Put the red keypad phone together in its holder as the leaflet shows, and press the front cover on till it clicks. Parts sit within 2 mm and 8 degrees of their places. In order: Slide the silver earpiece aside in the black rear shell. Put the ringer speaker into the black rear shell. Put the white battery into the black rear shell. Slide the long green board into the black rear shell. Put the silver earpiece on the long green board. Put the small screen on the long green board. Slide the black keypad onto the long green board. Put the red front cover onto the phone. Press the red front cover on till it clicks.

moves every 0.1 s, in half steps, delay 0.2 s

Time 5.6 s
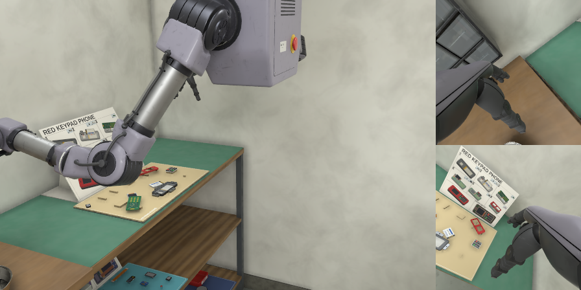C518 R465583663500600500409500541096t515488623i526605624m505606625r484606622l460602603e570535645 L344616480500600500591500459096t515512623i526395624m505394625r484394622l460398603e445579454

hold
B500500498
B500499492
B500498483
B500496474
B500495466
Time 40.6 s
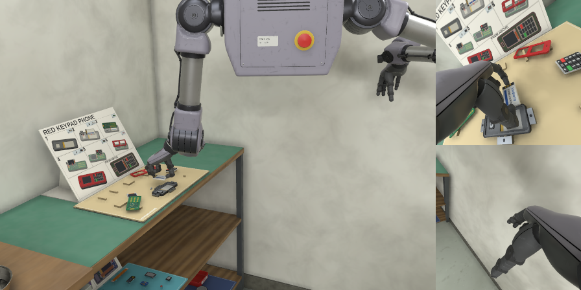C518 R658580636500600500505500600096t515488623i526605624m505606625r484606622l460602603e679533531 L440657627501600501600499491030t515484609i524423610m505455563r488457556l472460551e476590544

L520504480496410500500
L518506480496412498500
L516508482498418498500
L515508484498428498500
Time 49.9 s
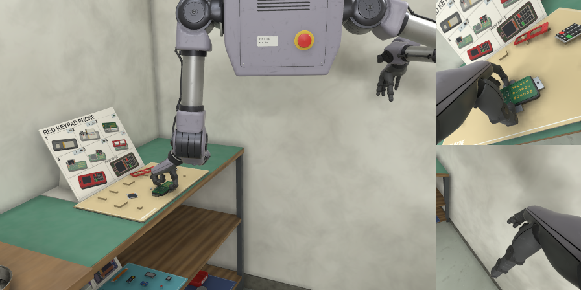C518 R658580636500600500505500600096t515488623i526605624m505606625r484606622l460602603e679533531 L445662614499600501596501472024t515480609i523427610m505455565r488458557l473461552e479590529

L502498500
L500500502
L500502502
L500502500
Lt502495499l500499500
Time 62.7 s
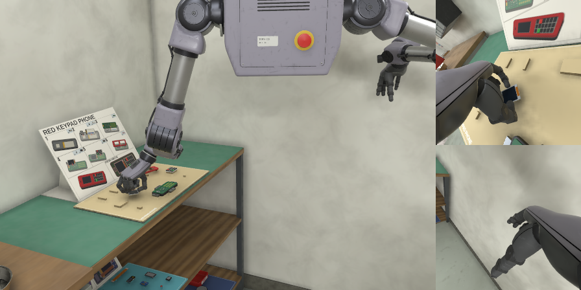C518 R658580636500600500505500600096t515488623i526605624m505606625r484606622l460602603e679533531 L418660601500600500590500543017t515477608i523432610m505457568r489460560l473462555e460587536

L581496528500572500500m500499498r500499499
L573508525500564500500
L554514519502548500500
L533516513502530498500
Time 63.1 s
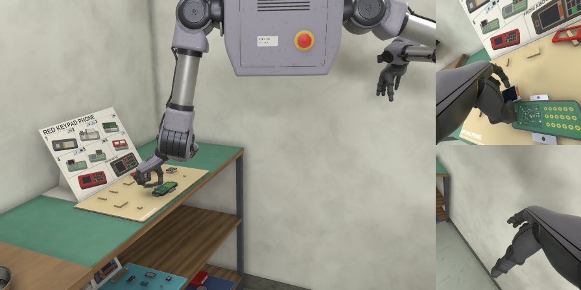C518 R658580636500600500505500600096t515488623i526605624m505606625r484606622l460602603e679533531 L434657606500600499600500497018t515477608i523432610m505456565r488459558l473462553e471588527

L517516504502516498500
L506510501
hold
hold
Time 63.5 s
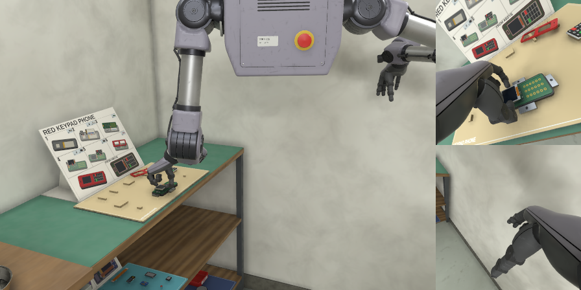C518 R658580636500600500505500600096t515488623i526605624m505606625r484606622l460602603e679533531 L443660609500600500596500472018t515477608i523432610m505456565r488458558l473461553e476589524

hold
L500506502502498502500
L502510502503496506500
L502508502502498504500
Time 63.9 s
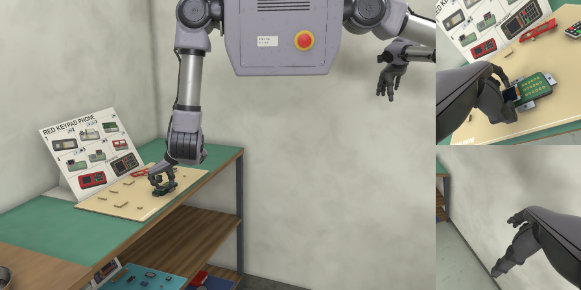C518 R658580636500600500505500600096t515488623i526605624m505606625r484606622l460602603e679533531 L443661609500600500596500472018t515477608i523432610m505456565r488458558l473461553e476589524

L500504500
hold
hold
hold
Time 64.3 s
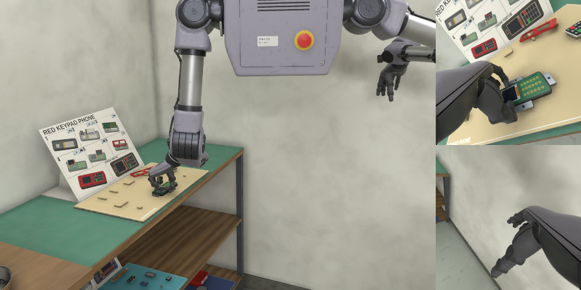C518 R658580636500600500505500600096t515488623i526605624m505606625r484606622l460602603e679533531 L443662610498600502596503473018t515477608i523432610m505456565r488458558l473461553e477589525

Lt501498500i500503499
Lt499500500i500501500
Lt500501500i500499500
hold
Lt500502500i500498500
Li500498500
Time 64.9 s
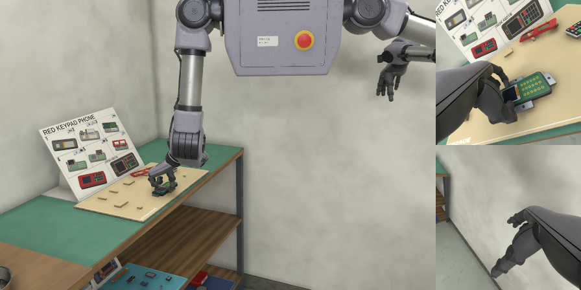C518 R658580636500600500505500600096t515488623i526605624m505606625r484606622l460602603e679533531 L443662610498600502596503473018t515477608i523432610m505456565r488458558l473461553e477589525

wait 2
L500496500
L500492500
L501488508m500501504r500501503l500501503
L500490520t500499500m500500506r500501505l500501505
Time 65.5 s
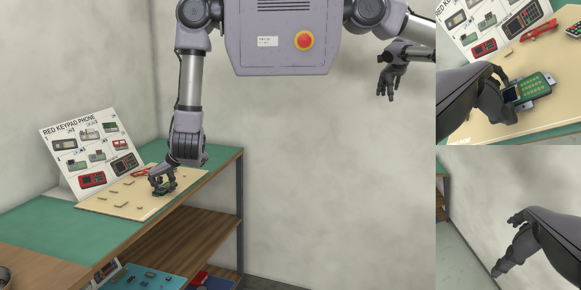C518 R658580636500600500505500600096t515488623i526605624m505606625r484606622l460602603e679533531 L443662610498600502596503473021t515479608i523429610m505456565r488458558l473461553e477589524

L502492540m500500506r500501506l500501505
L504494560t501499500m500500505r500501505l500500504
L504494582498500498500m500500504
L505494592r500500502
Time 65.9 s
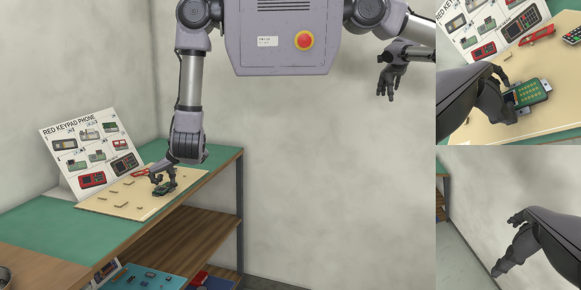C518 R658580636500600500505500600096t515488623i526605624m505606625r484606622l460602603e679533531 L443660614498600502596503473020t515478608i523429610m505456570r489459562l473463557e478590528

L504494598
L506496600
L506498600500502498500
L506498596
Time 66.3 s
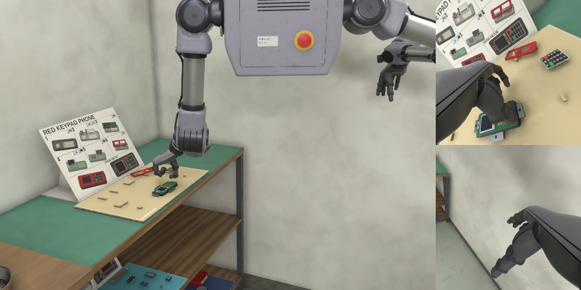C518 R658580636500600500505500600096t515488623i526605624m505606625r484606622l460602603e679533531 L444659633499600501596502473020t516478608i523429610m505456574r489460566l473462559e480590548

L504498582
L505500566
L505500548
L503500532500500500500
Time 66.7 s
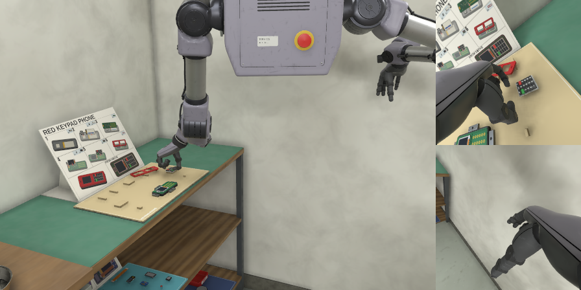C518 R658580636500600500505500600096t515488623i526605624m505606625r484606622l460602603e679533531 L445658654499600500596501472020t516478608i523429610m505456574r489460566l473462559e481586570

L502500516
L501500506
hold
hold
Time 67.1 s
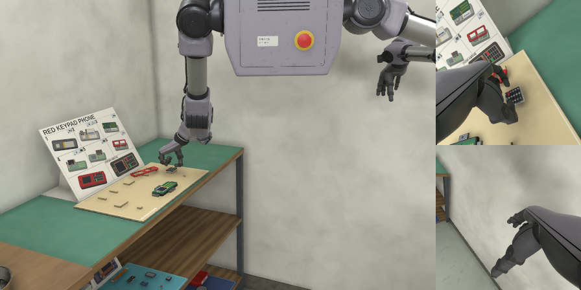C518 R658580636500600500505500600096t515488623i526605624m505606625r484606622l460602603e679533531 L446658662500600500596500472020t516478608i523429610m505456574r489460566l473462559e482582579

L500510498
L500520498
L500518500
L500510500
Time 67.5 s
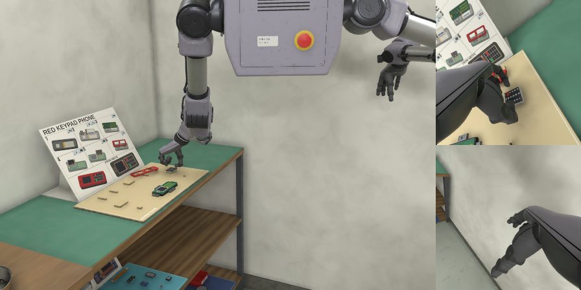C518 R658580636500600500505500600096t515488623i526605624m505606625r484606622l460602603e679533531 L446659662500600500596500472020t516478608i523429610m505456574r489460566l473462559e483581580

L500504500
hold
hold
Lt500499500i500502499
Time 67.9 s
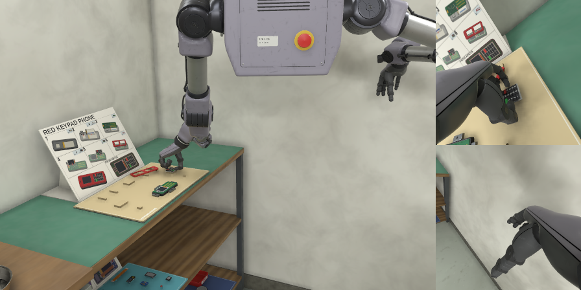C518 R658580636500600500505500600096t515488623i526605624m505606625r484606622l460602603e679533531 L446662662500600500596500472020t516478608i523429610m505456574r489460566l473462559e483581581

Lt500496500i500505499
hold
Lt500496500i500505500
Lt500501500i500501500
L500500500t500498499i500503499m500500498r500500498l500500498
L500500500i500503498m500500497r500500497
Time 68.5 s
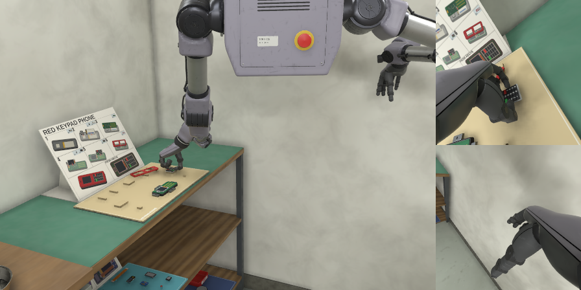C518 R658580636500600500505500600096t515488623i526605624m505606625r484606622l460602603e679533531 L446662662500600500596501472016t516476609i523433610m505456574r489460566l473462559e483581581

L500496500t501495498i500504498m500500497l500500497
L500490498m500500497r500500497
L501488486i500505499m500500497r500500497l500500498
L501490470m500500497l500500498
L503494447t500496499m500500497r500500497l500500498
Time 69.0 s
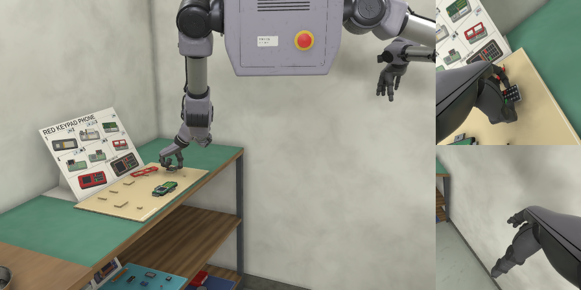C518 R658580636500600500505500600096t515488623i526605624m505606625r484606622l460602603e679533531 L446661662500600500596500472016t516476608i523433609m505456571r489460563l473462556e483581580

L505496431
L505498415m500500497r500499498l500499498
L504498405
L504500403
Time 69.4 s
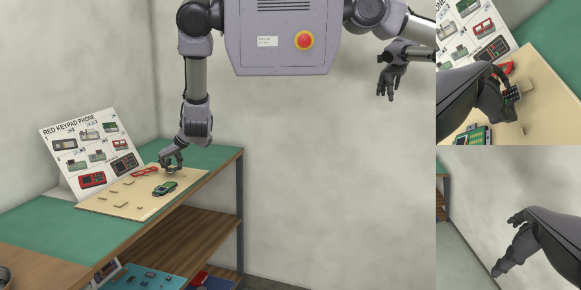C518 R658580636500600500505500600096t515488623i526605624m505606625r484606622l460602603e679533531 L447659651500600500596500472016t515476608i523433610m505456567r489460559l473462554e482587566

L505504409r500499499l500499499
L504504423
L502506441
L500506462
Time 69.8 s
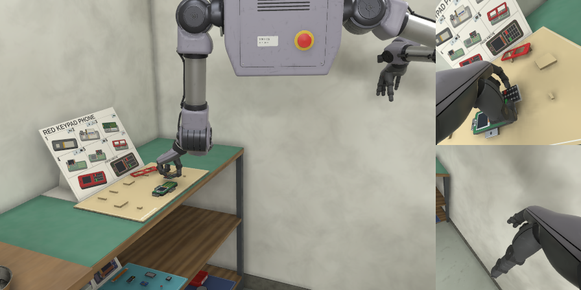C518 R658580636500600500505500600096t515488623i526605624m505606625r484606622l460602603e679533531 L448659631500600500596501472016t515476609i523433610m505456565r488458558l473461552e482591545

L500506478
L501504490
hold
hold
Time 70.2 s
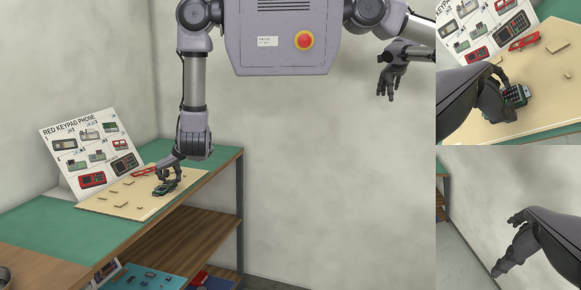C518 R658580636500600500505500600096t515488623i526605624m505606625r484606622l460602603e679533531 L448660621500600500596501472016t515476609i523433610m505456565r488458557l472461552e482591535

hold
L500504500
L500508500500498502500
L500508500
L500506500
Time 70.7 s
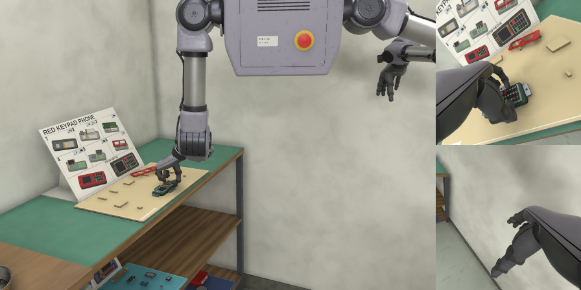C518 R658580636500600500505500600096t515488623i526605624m505606625r484606622l460602603e679533531 L448660621500600500596500472016t515476609i523433610m505456565r488458557l472461552e482591535

hold
L500502500
hold
hold
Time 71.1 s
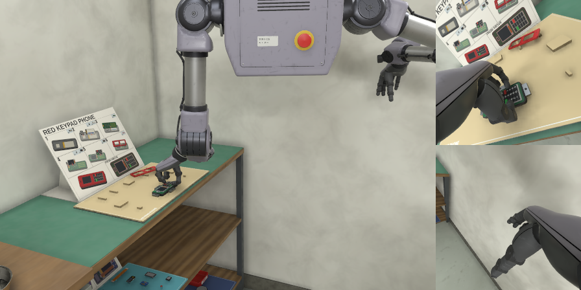C518 R658580636500600500505500600096t515488623i526605624m505606625r484606622l460602603e679533531 L448662621499600500596501473016t515476609i523433610m505456565r488458557l472461552e482591536

hold
Lt501498500i500503499
L500500500t501500500i500501500
Lt500501500i500499500
hold
Lt499502500i500498500
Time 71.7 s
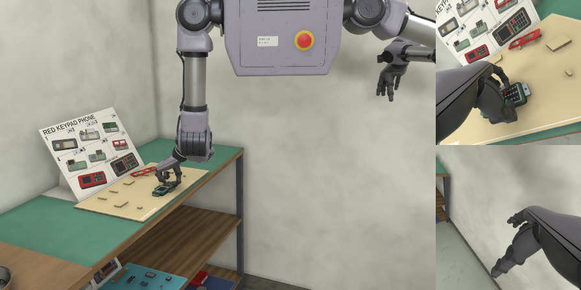C518 R658580636500600500505500600096t515488623i526605624m505606625r484606622l460602603e679533531 L448662621499600500596501473016t516476609i523433610m505456565r488458557l472461552e482591536

L500498500t500501500i500498500m500500502r500501502l500501502
L500486500t500499500m500501505r500501505l500501504
L500476500m500500506r500502506l500501505
L500482500m500500506r500501505l500501505
Lm500500504r500501504
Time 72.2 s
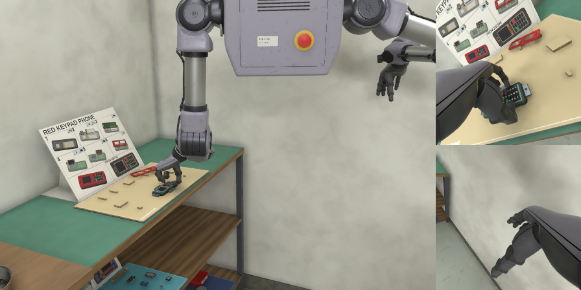C518 R658580636500600500505500600096t515488623i526605624m505606625r484606622l460602603e679533531 L448660621499600500596501473019t515478609i523431610m505456567r488459559l473461554e482591535

Lm500500503
Ll500500501
L498500502t500502500i500498500
L491496511500504500500t500505500i500495500
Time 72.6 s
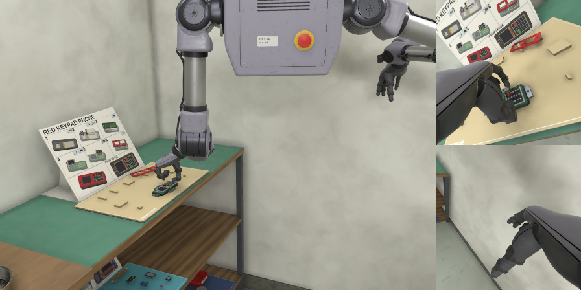C518 R658580636500600500505500600096t515488623i526605624m505606625r484606622l460602603e679533531 L448658621499600500596501473017t515476609i523431610m505457573r489460566l473462559e482591535

L482490522502510498500t500509500i501492500
L470490537502516496500
L459492550501520494500
L448494564501526494500
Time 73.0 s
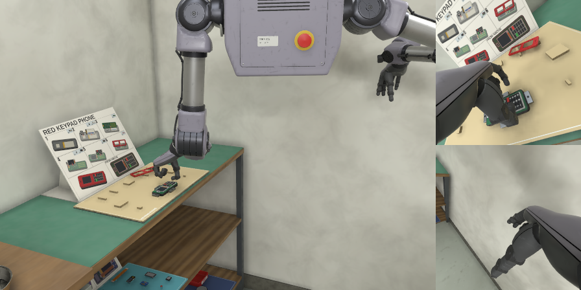C518 R658580636500600500505500600096t515488623i526605624m505606625r484606622l460602603e679533531 L445657624500600501595500468027t515483609i523425610m505456574r489460566l473462559e480590536

L441496572501530494500
L437498577499532492500
L441500574499530492500
L441502572501530492500
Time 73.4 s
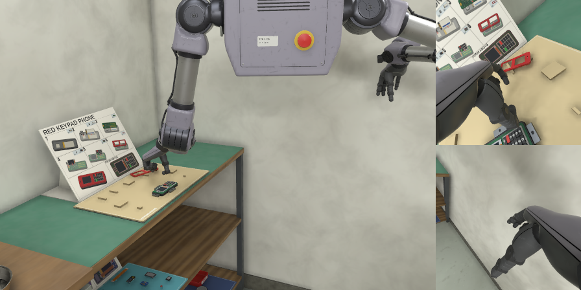C518 R658580636500600500505500600096t515488623i526605624m505606625r484606622l460602603e679533531 L434656639505600501586496450031t515485609i524423610m505456574r489460566l473462559e469589545

L446504566501528492500
L455506555499522494500
L466506544500518496500
L479508526500512498500
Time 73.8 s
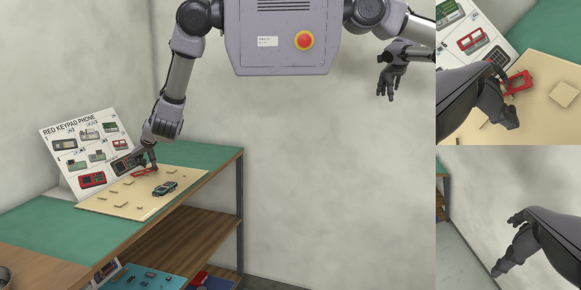C518 R658580636500600500505500600096t515488623i526605624m505606625r484606622l460602603e679533531 L422657654511599498573490432031t515485609i524423610m505456574r489460566l473462559e459584561

L487508513500506500500
L495506507
hold
hold
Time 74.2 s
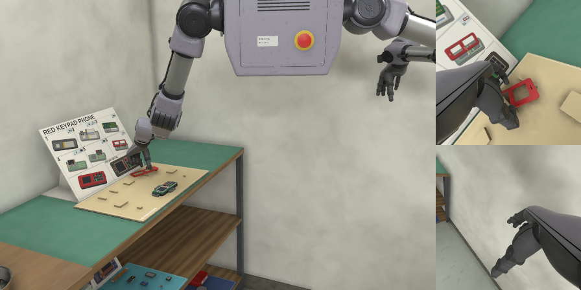C518 R658580636500600500505500600096t515488623i526605624m505606625r484606622l460602603e679533531 L417659659513599497567489426031t515485609i524423610m505456574r489460566l473462559e457580572

L502510498
L502518498
L502516500
L502510500
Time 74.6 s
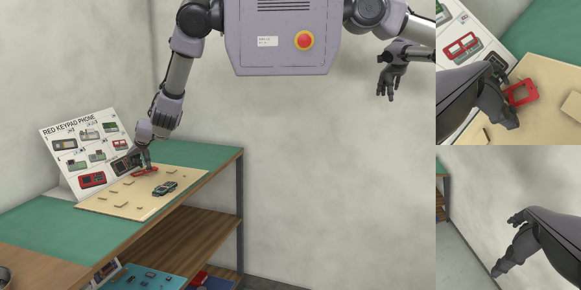C518 R658580636500600500505500600096t515488623i526605624m505606625r484606622l460602603e679533531 L418660659513599497567489427031t515485609i524423610m505456574r489460566l473462559e457579572

L502506500
hold
hold
hold
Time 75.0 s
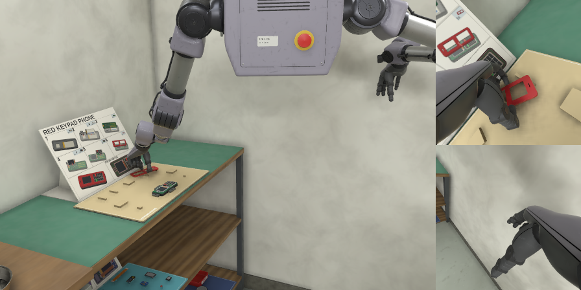C518 R658580636500600500505500600096t515488623i526605624m505606625r484606622l460602603e679533531 L418662659513599497567489427031t515485609i524423610m505456574r489460566l473462559e458579574

Lt501496500i500503500
Lt500495500i499505500
hold
L500500500t500500499i500502499
Lt501497499i500503498m500500498r500499498l500500498
Lt501496499i500504498m500500497r500500497
L500498500t501494499i500505499m500500497r500500497l500500497
L500492500m500500497r500500497
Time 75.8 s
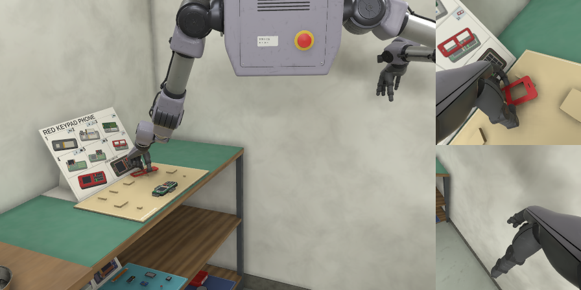C518 R658580636500600500505500600096t515488623i526605624m505606625r484606622l460602603e679533531 L418662659513599497567489427028t515484608i523426610m505456573r489460565l473462559e458579574

L502488498500506500500m500500497r500500497l500500498
L505486491500516500500m500500497r500500497l500500498
L510486481500530502500m500500497r500499497l500500498
L517486472500548502500
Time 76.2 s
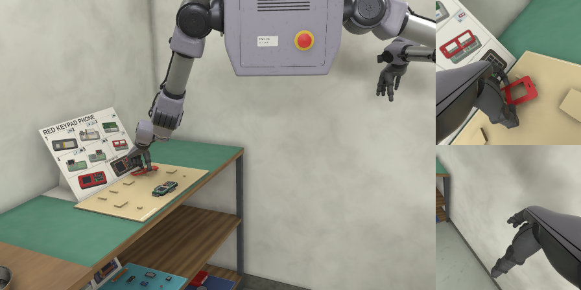C518 R658580636500600500505500600096t515488623i526605624m505606625r484606622l460602603e679533531 L418661659512599497566489425027t515483608i523425610m505456569r489460561l473462556e458580572

L522490464500562502500m500500497l500499498
L526492459502570502500m500499498r500499499
L530492455502576502500
L530494455502578500500
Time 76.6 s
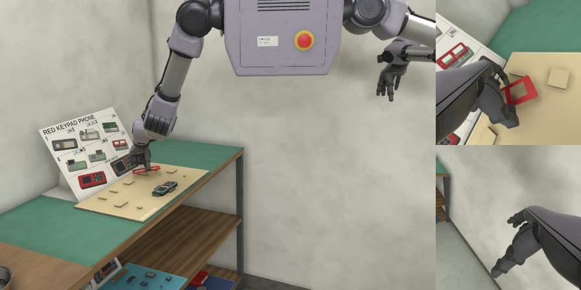C518 R658580636500600500505500600096t515488623i526605624m505606625r484606622l460602603e679533531 L421658653509599493537490408027t515483608i523425610m505456566r488459558l473462554e452581561

L530496455504580500500
L528496457504578500500
L530498455502578498500
L529498453502580498500
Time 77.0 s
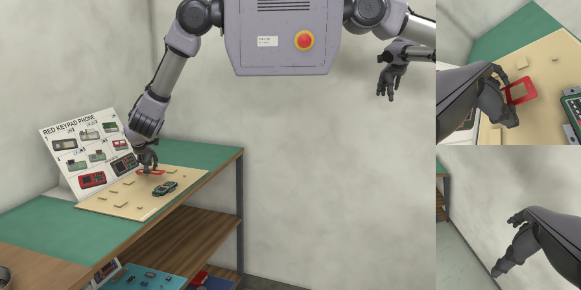C518 R658580636500600500505500600096t515488623i526605624m505606625r484606622l460602603e679533531 L428657643502600492480493402028t515483608i523425610m505455565r488458558l473461553e444579551

L530500455504578498500
L530500455504578496500
L530502455502578496500
L528502455502578496500
